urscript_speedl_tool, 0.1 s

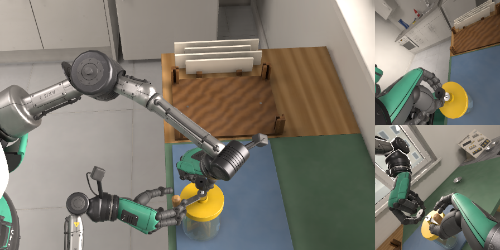R -35 955 628, 73 29 62, 64 2 -76, 35, tips 15 22 124, 24 71 125, 6 72 125, -10 40 66, -21 39 60. L 27 939 666, -1 100 -2, 60 -1 -80, 22, tips 14 -26 124, 24 -64 125, 6 -63 126, -10 -43 56, -22 -42 51. Base. Camera 1146, 0 74 67, 100 1 0

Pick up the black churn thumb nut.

speedl(in_tool([0.000, 0.000, 0.000, 0.00, 0.00, 0.00]), a=5) # right
rq_move(161) # right
set_thumb([0.000, 0.000, 0.000]) # right
set_index([0.000, 0.000, 0.000]) # right
set_middle([0.000, 0.000, 0.000]) # right
set_ring([0.000, 0.000, 0.000]) # right
set_little([0.000, 0.000, 0.000]) # right
speedl(in_tool([-0.001, 0.007, 0.002, 0.00, 0.00, -0.06]), a=5) # left
rq_move(235) # left
set_thumb([0.000, 0.000, 0.000]) # left
set_index([0.000, 0.000, 0.000]) # left
set_middle([0.000, 0.000, 0.000]) # left
set_ring([0.000, 0.000, 0.000]) # left
set_little([0.000, 0.000, 0.000]) # left
set_base([0.000, 0.000, 0.00])
